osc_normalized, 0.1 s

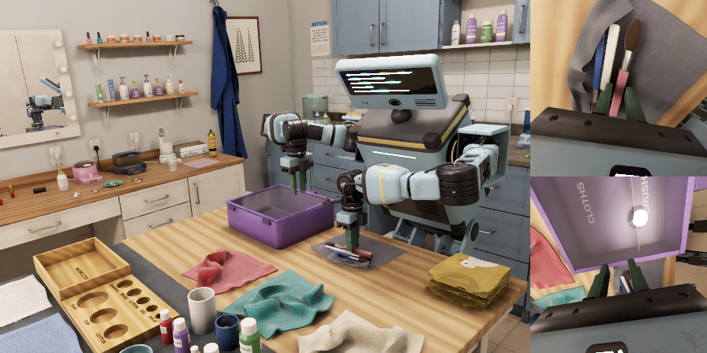R 463 -179 179, -1 -1 -100, -100 0 1, 33. L 441 34 30, 1 1 -100, -99 -16 -1, 23. Base. Camera 1397 817 619, -60 -75 -27, -77 64 -7

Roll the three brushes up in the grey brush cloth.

[0.000, 0.000, 0.000, 0.000, 0.000, 0.000, 0.40, -0.001, 0.000, -0.006, 0.000, 0.000, 0.000, 0.58, 0.000, 0.000, 0.000]
